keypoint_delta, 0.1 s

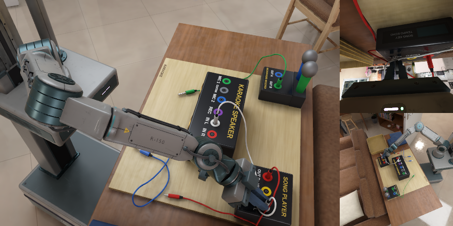R 241 758 321, 72 64 -27, 35 1 94, 11. Base. Camera 845, 0 77 63, 100 0 0

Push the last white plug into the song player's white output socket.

R500498500504500510496500490 B500500500
